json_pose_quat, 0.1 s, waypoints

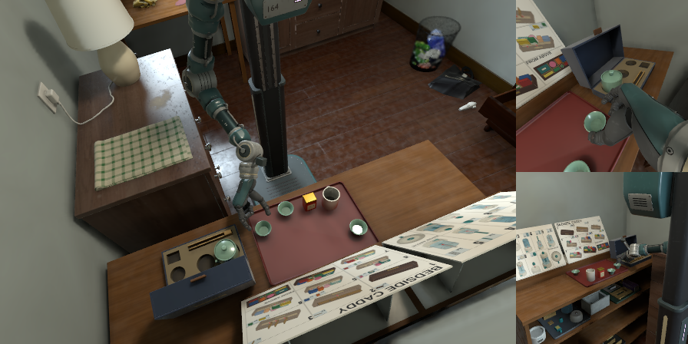R 470 -246 68, 65 24 -72, 34 -94 0, 43, tips 15 7 125, 15 86 126, 7 43 74, -10 41 65, -22 39 59. Base. Camera 884 -289 902, -58 10 -81, 33 94 -11
{"arm": {"position": [0.470, -0.246, 0.068], "rotation": [0.066, -0.912, -0.162, -0.370], "gripper": 0.043, "thumb": [0.015, 0.007, 0.125], "index": [0.015, 0.086, 0.126], "middle": [0.007, 0.043, 0.074], "ring": [-0.010, 0.041, 0.065], "little": [-0.022, 0.039, 0.059]}, "base": [0.000, 0.000, 0.000]}

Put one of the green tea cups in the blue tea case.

{"arm": {"position": [0.470, -0.247, 0.063], "rotation": [0.069, -0.912, -0.165, -0.369], "index": [0.016, 0.087, 0.126], "ring": [-0.010, 0.041, 0.066], "little": [-0.021, 0.039, 0.058]}, "base": [0.000, 0.001, 0.000]}
